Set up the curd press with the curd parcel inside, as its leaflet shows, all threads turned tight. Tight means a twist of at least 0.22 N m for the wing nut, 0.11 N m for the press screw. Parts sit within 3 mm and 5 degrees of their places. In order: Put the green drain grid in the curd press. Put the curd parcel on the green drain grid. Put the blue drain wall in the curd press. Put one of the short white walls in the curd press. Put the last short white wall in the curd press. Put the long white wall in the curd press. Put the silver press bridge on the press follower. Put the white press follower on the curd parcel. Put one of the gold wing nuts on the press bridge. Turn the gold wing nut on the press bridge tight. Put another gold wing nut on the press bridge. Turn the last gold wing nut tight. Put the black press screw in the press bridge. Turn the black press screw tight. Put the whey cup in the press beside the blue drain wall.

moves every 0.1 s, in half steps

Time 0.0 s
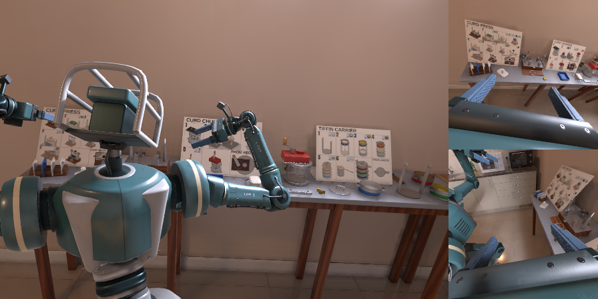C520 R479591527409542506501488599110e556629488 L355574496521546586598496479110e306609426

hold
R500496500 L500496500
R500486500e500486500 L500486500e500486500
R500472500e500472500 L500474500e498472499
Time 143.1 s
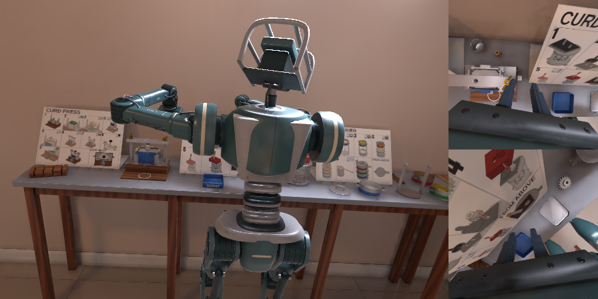C520 R530624614501600500581499442029e596582584 L445614615505594534599500485030e412570529

R500460500500484500500
R500436500500476500500e498448503
R500420500500468500500e497424500
R500412500500464500500e492418497
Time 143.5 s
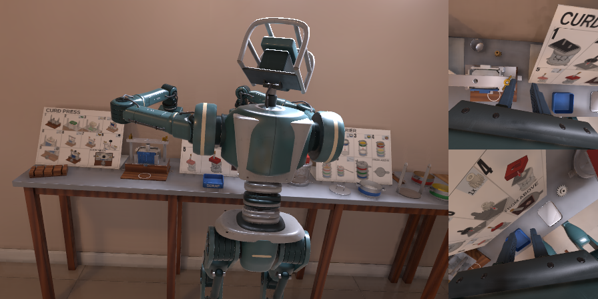C520 R530611614501600500590500457029e596571584 L445614615505594534599500485030e412570529

R500412500498464499500e493420490
R503416502498464499500e492428487
R509426504500464500500e494440488
R515438506500464500500e502450487
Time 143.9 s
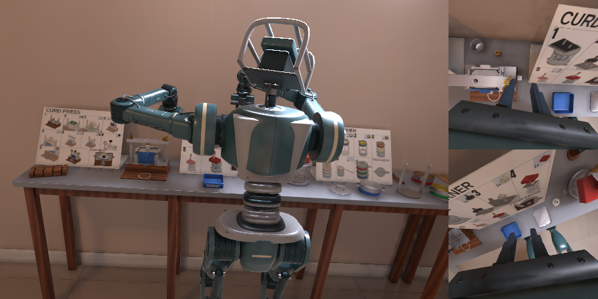C520 R530592615501600500599499484029e595555582 L445614615505594534599500485030e412570528

R522452511500464500500e509456487
R530468514500464500500e516472492
R537480517499462502500
R543498518497462500500
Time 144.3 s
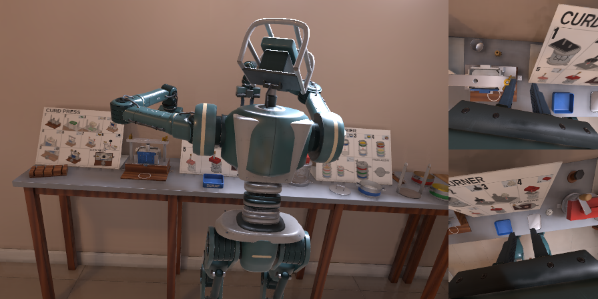C520 R537584617500600500599500513029e598549580 L445614615505594534599500485030e412570528

R549512520500464500500e539502500
R557528523500464500500e548500497
R565538526500464500500
R570546530500464500500
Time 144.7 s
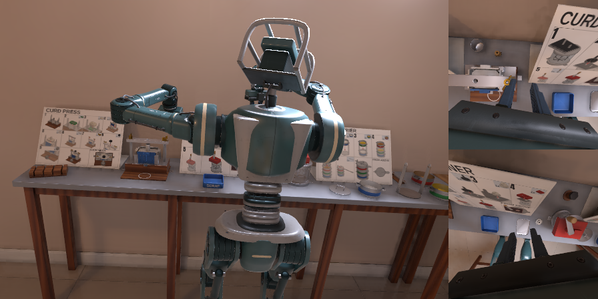C520 R549590623501600500592499540029e608551580 L445614615505594534599500485030e412570528

R571552531500462500500
R571554528499462502500
R569554527499464502500
R572554529500464500500
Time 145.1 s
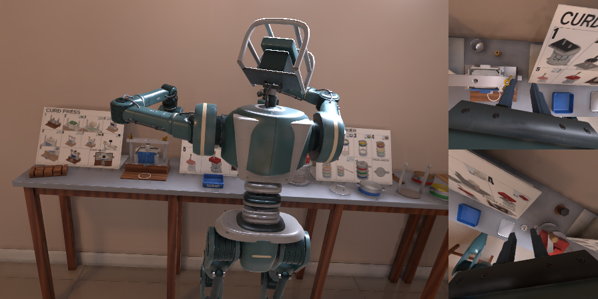C520 R565602629500600500576500565029e620558580 L445614615505594534599500485030e412570528

R570552530500464500500
R562546527500468500500
R551538521500472500500
R537528517500480500500
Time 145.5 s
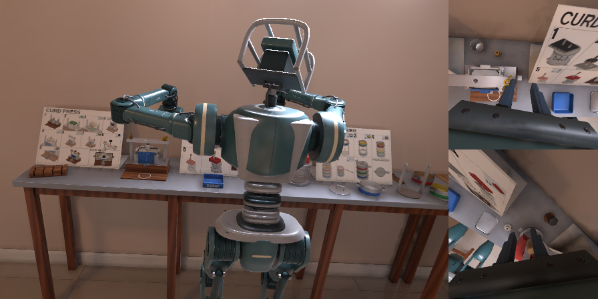C520 R579612635500600500558500581029e627564579 L445614615505594534599500485030e412570528

R525518510500488500500
R514508505
R504502501500498500500
hold
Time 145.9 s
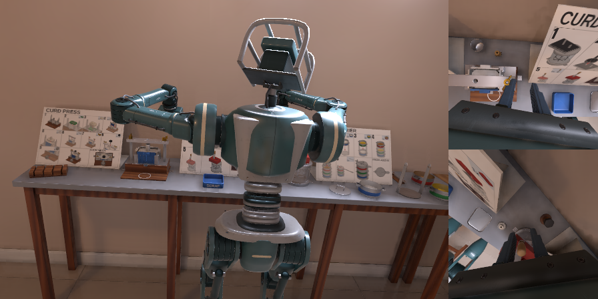C520 R583614637500600500553500585029e629566578 L445614615505594534599500485030e412570528

hold
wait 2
R504504505500494500500
R507510510500486500500
R513514516500480500500
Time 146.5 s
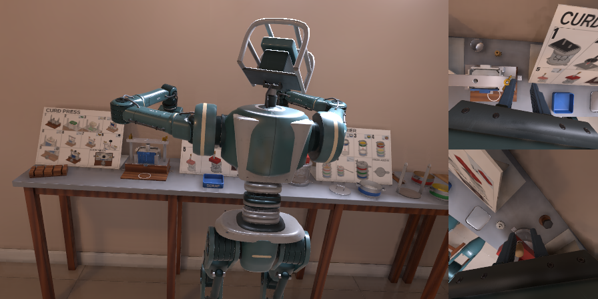C520 R584615638500600500548500587029e628566578 L445614615505594534599500485030e412570528

R518518523500474500500
R526524526500470500500
R532530527500468500500
R544544524500468500500
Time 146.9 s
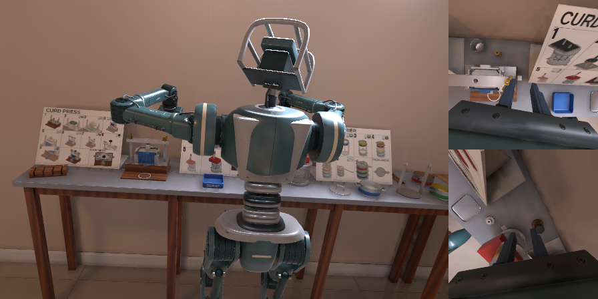C520 R589620643501600500528500596029e627569579 L445614615505594534599500485030e412570529

R554556521502470501536
R562564517502474501500
R563566515500478500500
R556570510500482500500
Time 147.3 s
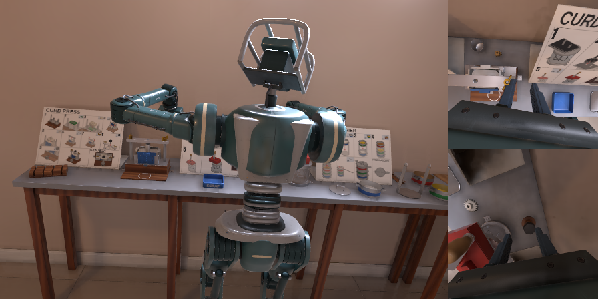C520 R602634647501600500508500600053e630576578 L445614615505594534599500485030e412570528

R546568508500486500500
R527558504500492500500
R508546503
R502526501
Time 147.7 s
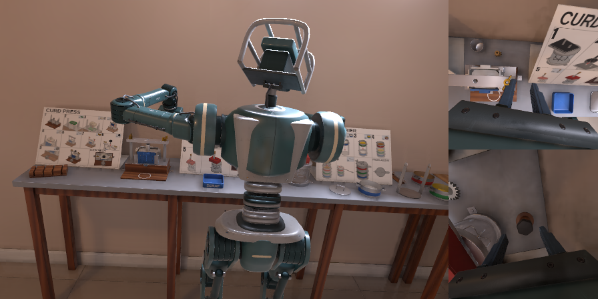C520 R609647649501600500501500600065e630582578 L445614615505594534599500485030e412570528

hold
hold
hold
hold
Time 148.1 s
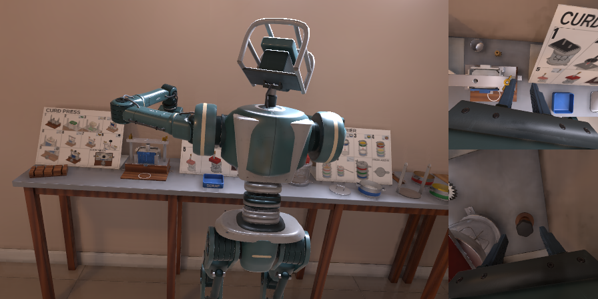C520 R609648648501600500501500600065e630583578 L445614615505594534599500485030e412570528

R502520504502498501500
R503540507
R502546504500498500500
R500538503
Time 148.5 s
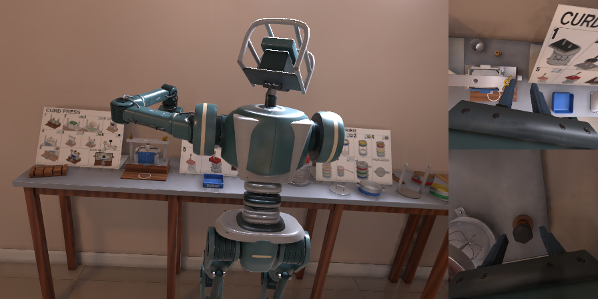C520 R610656649501600500499500600065e628586578 L445614615505594534599500485030e412570528

R500522500
hold
hold
R500500500500500500463
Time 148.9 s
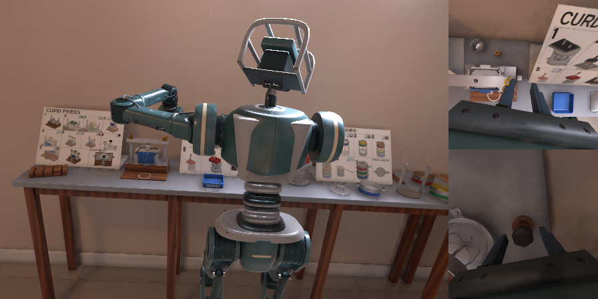C520 R610658649501600500499500600065e627588578 L445614615505594534599500485030e412570529

hold
hold
hold
hold
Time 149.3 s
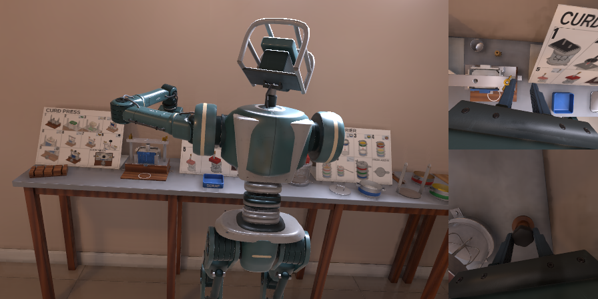C520 R610658649501600500499500600038e627588578 L445614615505594534599500485030e412570529

hold
hold
hold
R500478500
R500456500
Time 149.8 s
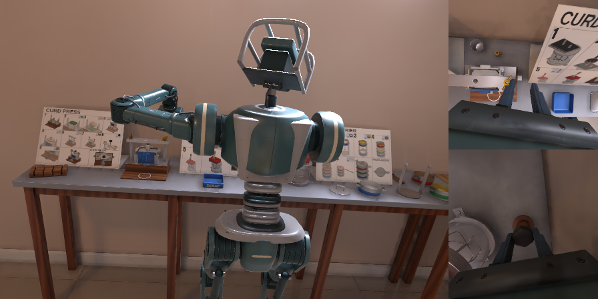C520 R610655650501600501499499600038e628587578 L445614615505594534599500485030e412570528

R500438500500502500500
R497428498
R496412495500506500500
R494402491498510499500
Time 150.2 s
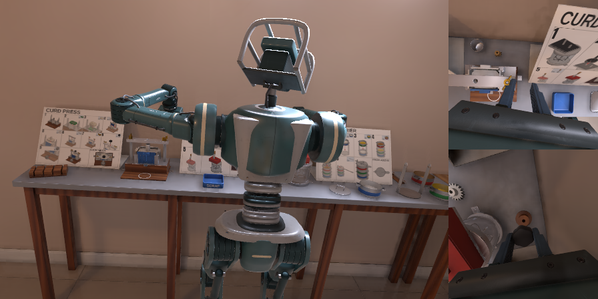C520 R609637649501600501503499600038e632579577 L445614615505594534599500485030e412570528

R486398485498514499500
R479398481498518499500
R474400474500522500500e510448493
R469404471500524500500e506448492
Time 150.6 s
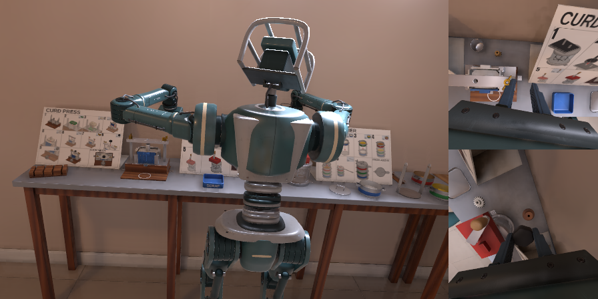C520 R604614644501600501518499598038e634568576 L445613615505594534599500485030e412570529

R467406467498526499500
R464410465498530499500
R456424459500532500500
R449444451500536500500
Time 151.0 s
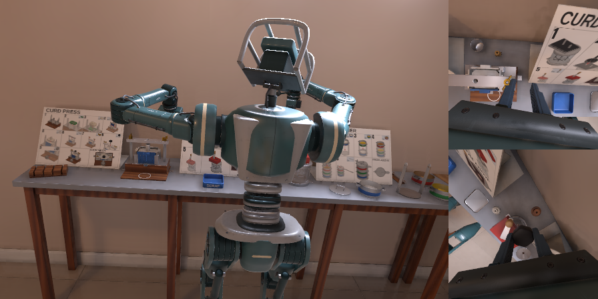C520 R594596635501600500540499591038e634558574 L445614615505594534599500485030e412570529

R443470445500538500500
R440492443500536500500
R440502443500536500500
R442506444499536502500
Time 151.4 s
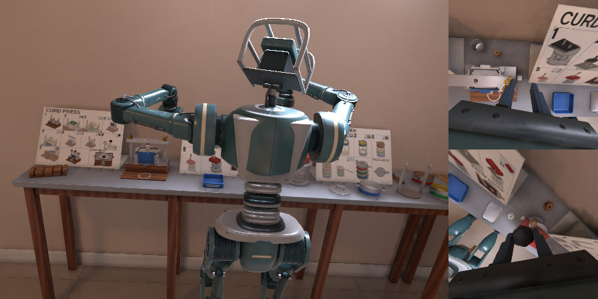C520 R581594622501600501564499577038e635556573 L445614615505594534599500485030e412570529

R452506454500530500500
R464506465500522500500
R481504482
R493500495
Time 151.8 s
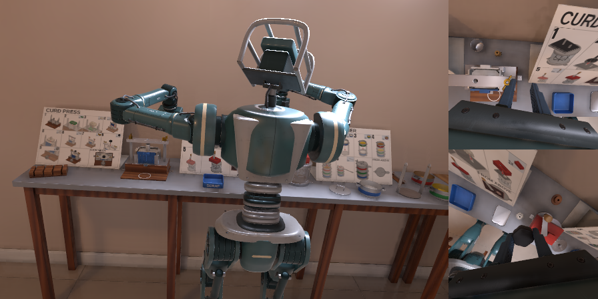C520 R575595616501600500574499567038e634555574 L445614615505594534599500485030e412570529

hold
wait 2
B500502500
B500505500
R500500500500502500500 B500508500
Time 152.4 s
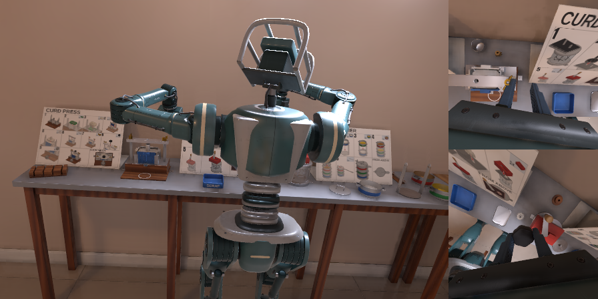C520 R574595616501600500574499568038e633555574 L444613615505594534599500485030e411570528

B500511500
B500514500
B500517500
B500520500
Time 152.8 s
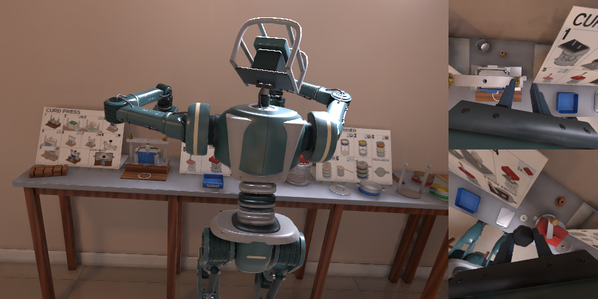C520 R568595616500600500574499567038e627555573 L438613615505594534599500485030e405570528

B500523500
B500525500
B500527500
B500530500
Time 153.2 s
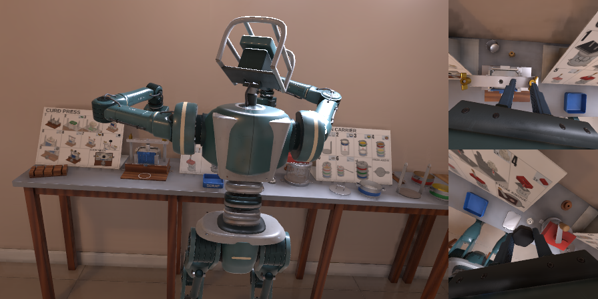C520 R557595615501600500574499567038e616555573 L427614614505594534599500485030e394570528

B500532500
B500534500
B500535500
B500536500
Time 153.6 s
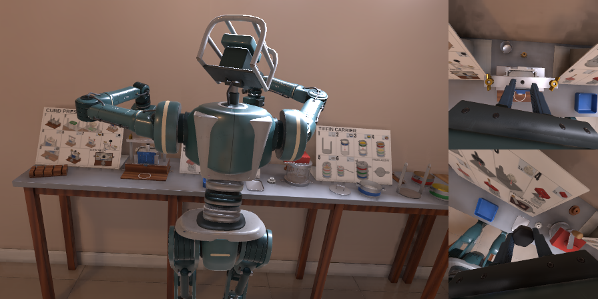C520 R542595615501600500574499567038e601555573 L412614614505594534599500485030e379570528

B500537500
B500538500
B500538501
B500538501
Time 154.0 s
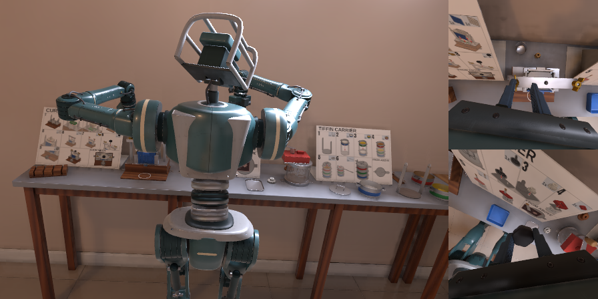C520 R525595614501600500574499567038e584555572 L395614613505594534599500485030e362570527

B500538500
B500537500
B500537500
B500536500
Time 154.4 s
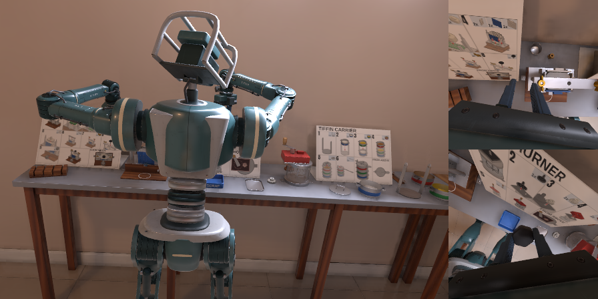C520 R508595614501600500574499567038e567555572 L378614613505594534599500485030e345570527

B500535500
B500533500
B500531500
B500530500
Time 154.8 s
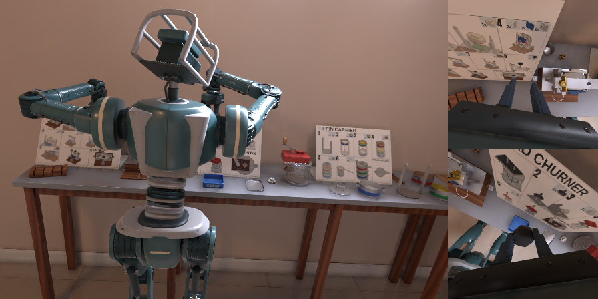C520 R493595614501600500574499567038e552555571 L363614612505594534599500485030e330570526

B500527500
B500525500
B500522500
B500520500
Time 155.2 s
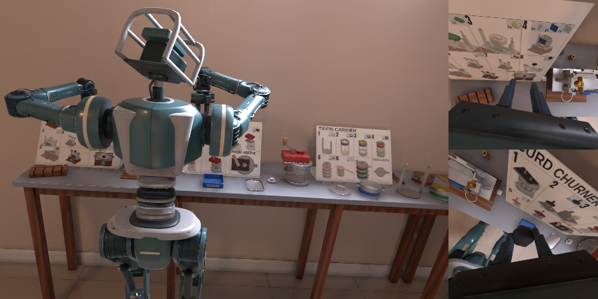C520 R481595613501600500574499567038e541555571 L352614612505594534599500485030e319570526

B500517500
B500514500
B500511500
B500508500
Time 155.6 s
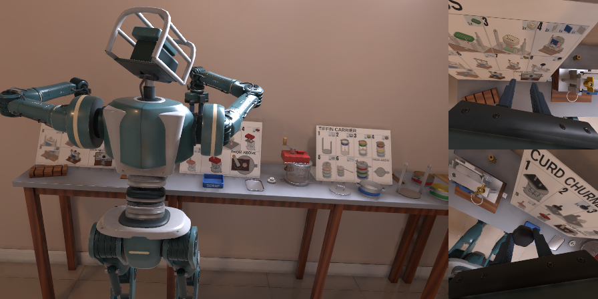C520 R475595613501600500574499567038e534555571 L345614612505594534599500485030e313570526

B500505500
hold
hold
R482504502500506500500
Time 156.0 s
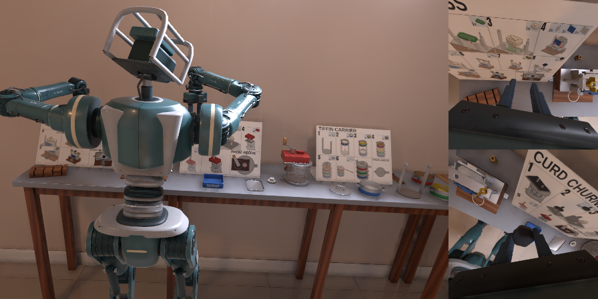C520 R474595613501600500574499567038e533555571 L344614612505594534599500485030e311570526

R459508503500514500500
R436514504500524500500
R421518505500530500500
R411520508500532500500
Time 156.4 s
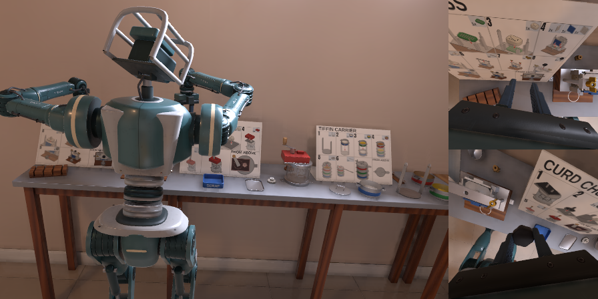C520 R461598614501600500584500554038e523555575 L344614612505594534599500485030e311570526

R405520509503534500500
R404520508503534500500
R402522507502534501500
R405522506502534501500
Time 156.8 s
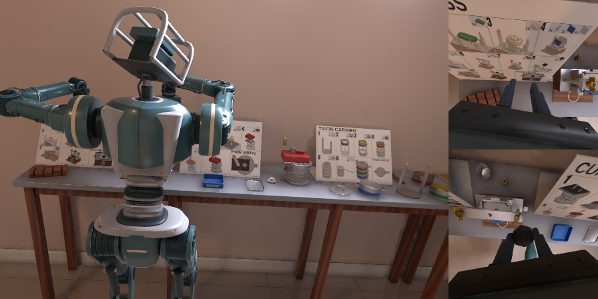C520 R439603616501600500596499530038e503556579 L344614612505594534599500485030e311570526

R407522507502534501500
R411526508500532500500
R421532505500528500500
R449540503502518501500
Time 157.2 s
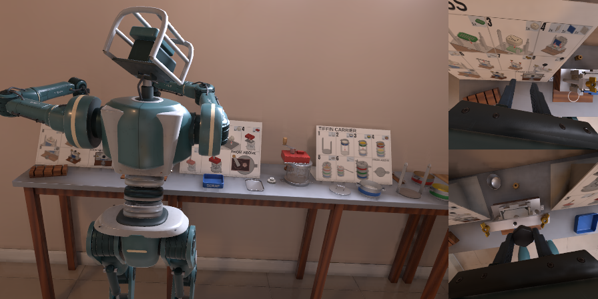C520 R420609617501600499600499506038e483560578 L344614612505594534599500485030e311570526

R479542502502508501500
R499526502
hold
R500500500
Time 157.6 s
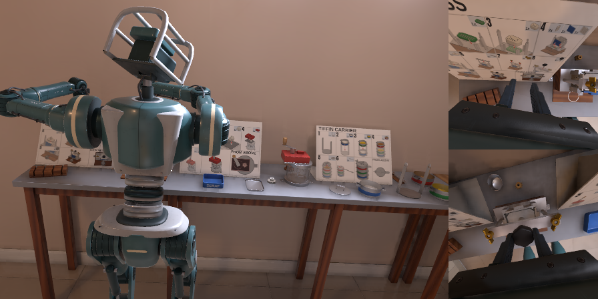C520 R417615617501600500600499502038e481563578 L344614612505594534599500485030e311570526

hold
hold
hold
R495504497502500501500
